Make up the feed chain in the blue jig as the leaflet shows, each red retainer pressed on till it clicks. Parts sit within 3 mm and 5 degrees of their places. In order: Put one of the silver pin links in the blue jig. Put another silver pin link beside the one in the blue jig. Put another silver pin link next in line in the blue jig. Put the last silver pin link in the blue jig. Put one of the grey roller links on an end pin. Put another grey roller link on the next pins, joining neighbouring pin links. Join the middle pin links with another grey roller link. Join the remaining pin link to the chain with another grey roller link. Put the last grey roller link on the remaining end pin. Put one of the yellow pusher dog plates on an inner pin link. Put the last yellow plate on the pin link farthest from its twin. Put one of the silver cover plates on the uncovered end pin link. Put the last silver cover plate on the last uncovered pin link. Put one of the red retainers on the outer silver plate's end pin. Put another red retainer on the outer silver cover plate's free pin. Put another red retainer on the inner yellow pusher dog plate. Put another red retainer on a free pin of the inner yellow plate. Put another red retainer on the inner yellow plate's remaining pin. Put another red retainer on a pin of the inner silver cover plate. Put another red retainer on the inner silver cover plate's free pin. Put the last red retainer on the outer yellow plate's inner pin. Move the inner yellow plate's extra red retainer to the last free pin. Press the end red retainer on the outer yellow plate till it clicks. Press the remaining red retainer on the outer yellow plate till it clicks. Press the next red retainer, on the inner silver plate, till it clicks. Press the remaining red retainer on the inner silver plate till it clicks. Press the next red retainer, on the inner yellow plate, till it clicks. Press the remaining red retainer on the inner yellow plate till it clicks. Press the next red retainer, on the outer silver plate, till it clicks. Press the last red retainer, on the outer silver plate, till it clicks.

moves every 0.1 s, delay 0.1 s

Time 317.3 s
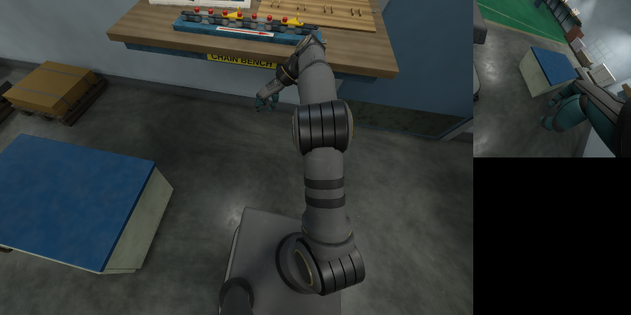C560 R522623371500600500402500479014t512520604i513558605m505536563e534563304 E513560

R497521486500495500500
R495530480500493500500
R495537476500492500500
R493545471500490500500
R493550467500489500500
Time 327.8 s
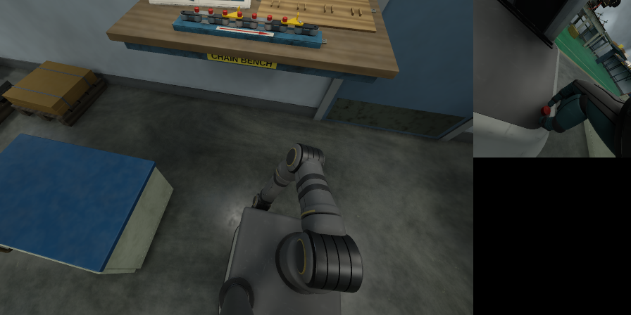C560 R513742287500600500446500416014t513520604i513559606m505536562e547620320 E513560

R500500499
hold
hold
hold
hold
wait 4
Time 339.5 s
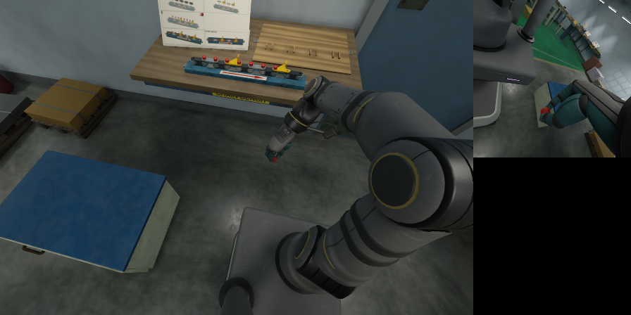C560 R529623319500600500415500447005t514526605i513550606m505538554e550543265 E513560

R500472500e500473500
R500472501e500473500
R501473501e500473501
R501473500e501473501
R501475500e501473501
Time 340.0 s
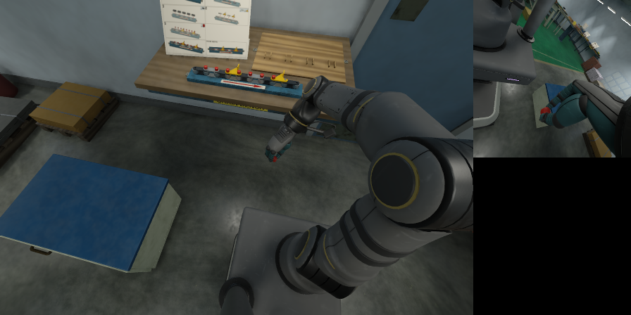C560 R528624321500600500415500447005t514526605i513550606m505538554e549544267 E513560

R501478500e502474503
R501484500e501479503
R501490500e501487502
hold
hold
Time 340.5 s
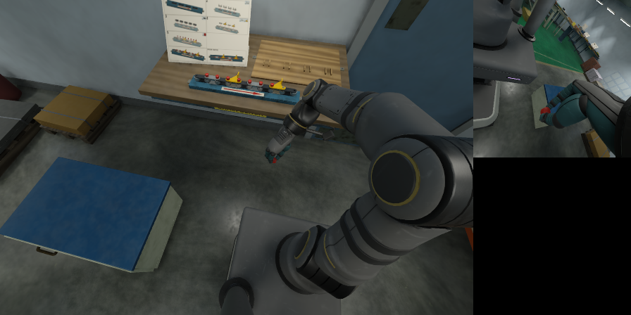C560 R527628322500600500415500447005t514526605i513550606m505538554e548545269 E513560

hold
hold
B504500500
B512500500
B522500500
R501500503 B532500500
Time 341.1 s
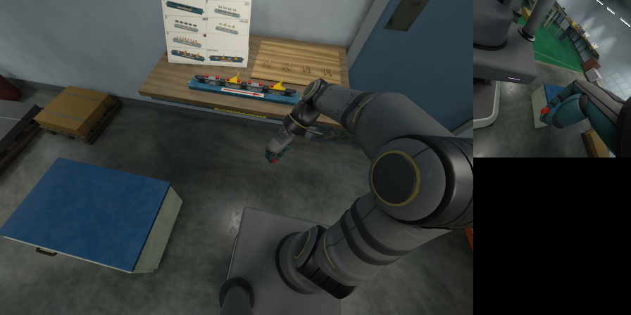C559 R528627326500600500416500446005t514526605i513550606m505538554e550544276 E513560

B541500500
Rt499508497 B548500500
B555500500
B561500500
B566499499
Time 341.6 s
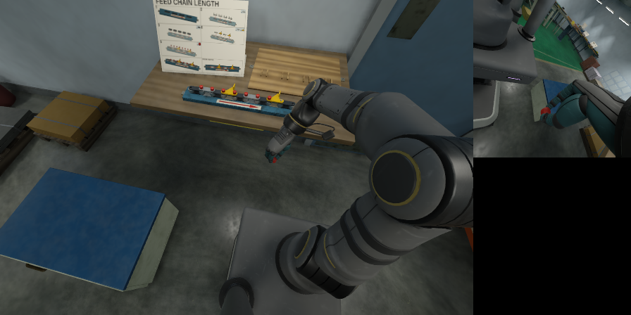C560 R530631329500600500416500446005t513527604i513550606m505538554e553549280 E513560

B570499499
B572500500
B572500500
B571500500
B570500500
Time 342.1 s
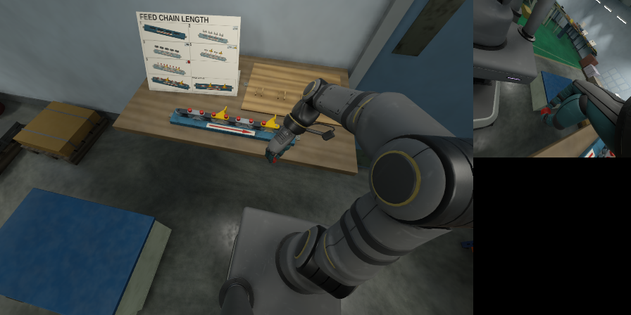C559 R531625331500600500416500446005t512527604i513550606m505538554e554543282 E513560

B566500500
B561499499
B555499499
B548500500
B540500500
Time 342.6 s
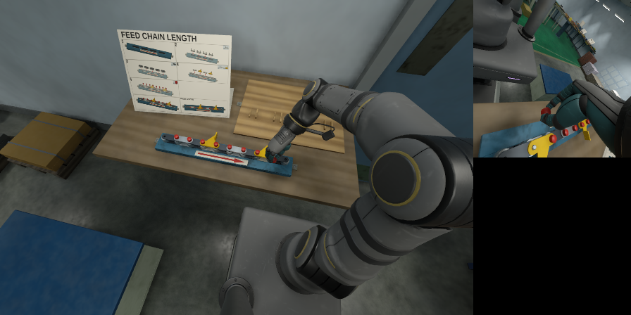C560 R529627323500600500415500447005t512527604i513550606m505538554e551545270 E513560

B531500500
B522500500
B512500500
hold
hold
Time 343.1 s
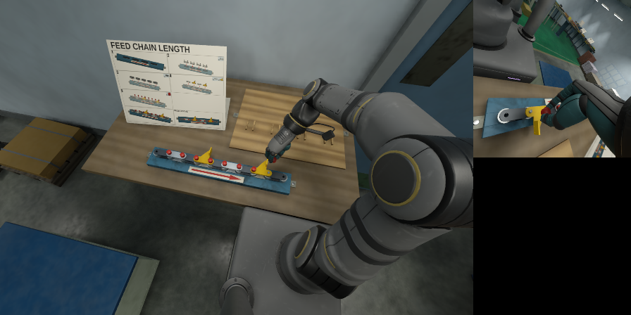C560 R530627322500600500415500448005t512527604i513550606m505538554e551545268 E513560

hold
hold
hold
R500502499t502508498i502491497
R499505497
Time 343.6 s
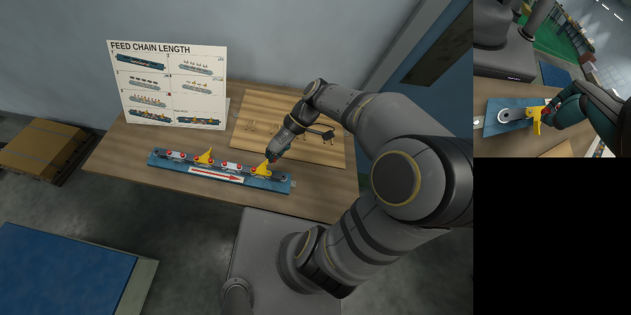C560 R530627321500600500415500448005t512527604i513550606m505538554e551545268 E513560

R497511495
R496515493
R496518492
R497519492
R498518494
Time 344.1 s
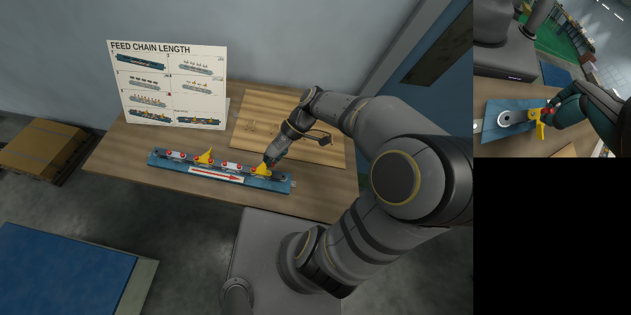C560 R528633319500600500415500448005t513526604i514550606m505538554e551545269 E513560

R499516496
R500511498
R500507500
hold
hold
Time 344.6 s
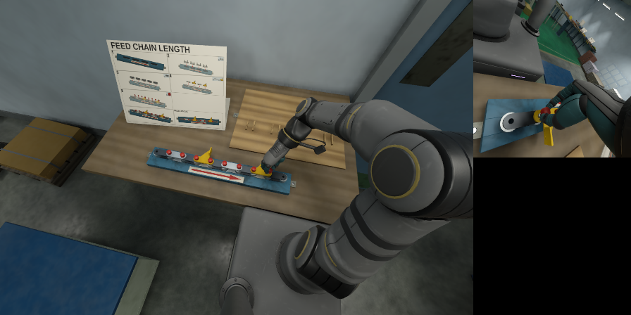C560 R528638317500600500415500448005t513526604i514550606m505538554e552545270 E513560

hold
R501500500
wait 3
R500501501
hold
R500503501
R501504501
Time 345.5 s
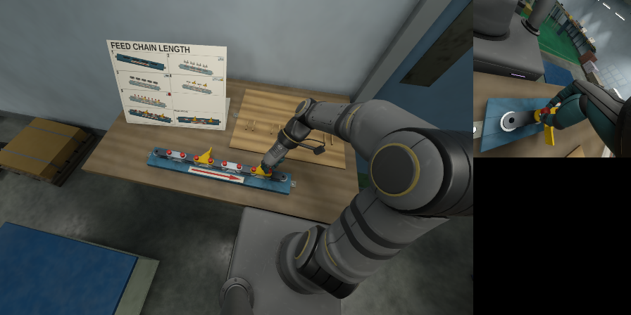C560 R528639318500600500415500448005t513526604i514550606m505538554e552546271 E513560

R501504501
R501503501
hold
hold
hold
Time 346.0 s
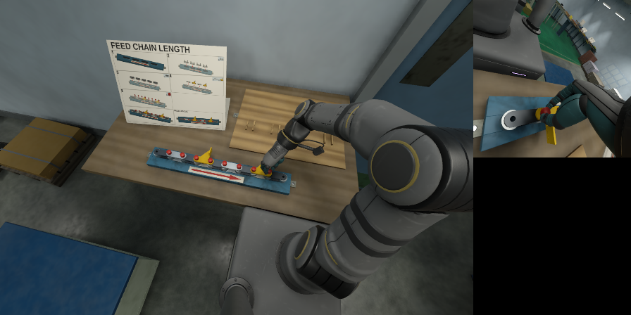C560 R528640318500600500415500448005t513526604i514550606m505538554e553546272 E513560

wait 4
R500501501
R500502501
R500503501
R501504500
hold
R501502500
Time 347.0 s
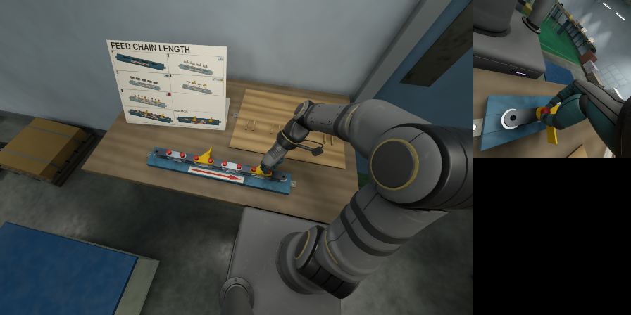C560 R528641318500600500415500448005t513526604i514550606m505538554e553546273 E513560

R501501500
hold
hold
hold
hold
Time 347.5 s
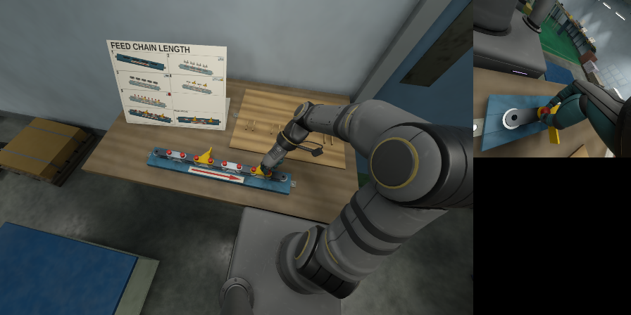C560 R528642318500600500415500448005t513526604i514550606m505538554e553546273 E513560

Rt501504499i500496499
Rt501500500i500499500
Rt500499500i500501500
Rt499498500i500501500
Rt499498500i500502500
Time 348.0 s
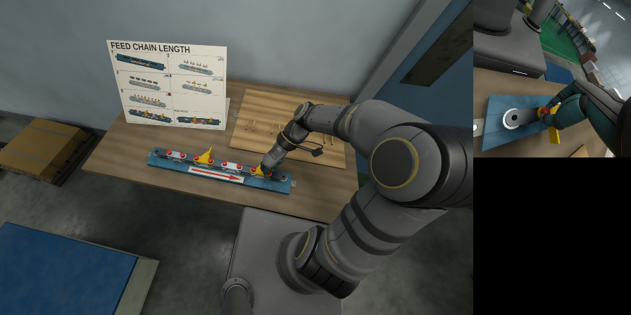C560 R528642318500600500415500448007t514525605i514551606m505538554e553546273 E513560

Rt500497500i500503500
Rt500495500i500508499m500500502
Rt500497500i500506499m500498504
Rt499499500i499504499m500498504
Ri499500500m500500505
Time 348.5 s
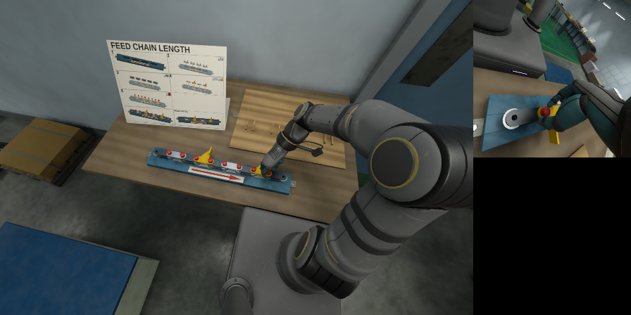C560 R528642318500600500415500448014t513520605i514557606m505537556e553546273 E513560

Rm500501504
hold
Rm500500502
hold
hold
R500493500
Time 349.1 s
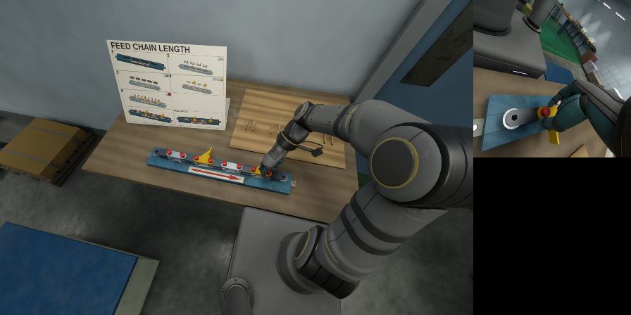C560 R528642318500600500415500448014t513521605i513558606m505536562e553546273 E513560

R500487500
R500482500
R501482501
R501486501
hold
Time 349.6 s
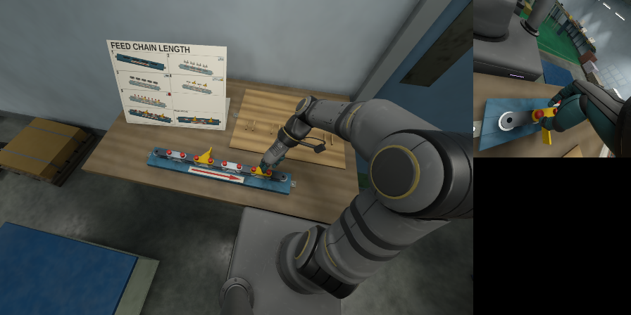C560 R528636318500600500415500448014t512521605i513558606m505536562e552545270 E513560

hold
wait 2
Rt504502500i500502500m500500501
Rt523512498i500515500m499500512
Rt539529488i503542492m498524539
Rt539543474i506554481m497569537
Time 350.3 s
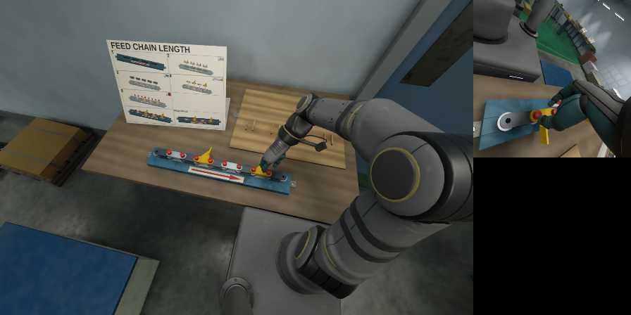C560 R528635318500600500415500448013t519523605i513562606m505536565e551545269 E513560

Rt519550464i506540481m499586512
Rt497542467i507521486m500565488
Rt489525481
Rt493509493i502500500m501507495
Rt497496504i496481514m500483510
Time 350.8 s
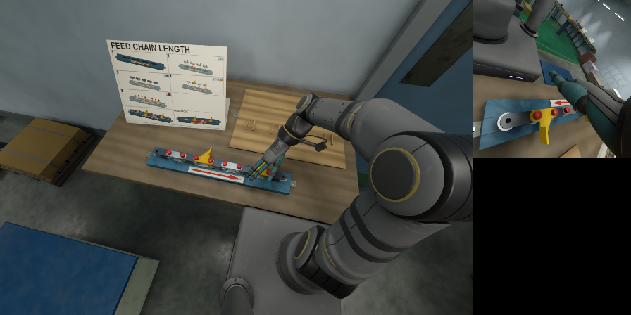C560 R528635318500600500415500448024t553583565i521617586m503622592e551545269 E513560

Rt494483510i493454522m500443513
Rt485471510i494435516m501419485
Rt475463501i498443505m502436462
Rt475468494i500466497m502470460
Rt485479495
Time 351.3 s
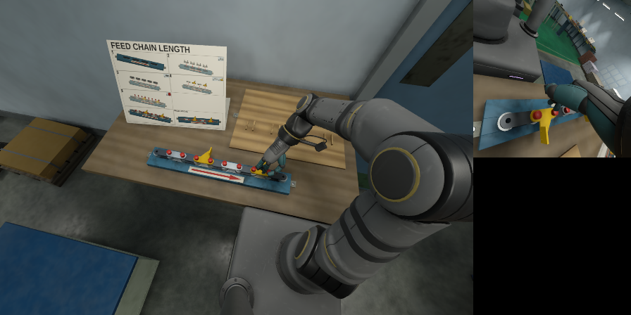C560 R528635318500600500415500448000t535559574i514555608m504543584e551545269 E513560

Rt491490497
Rt495498498
R501503500t497499499
R501509500t499499499
R501510501500501500500t499500499
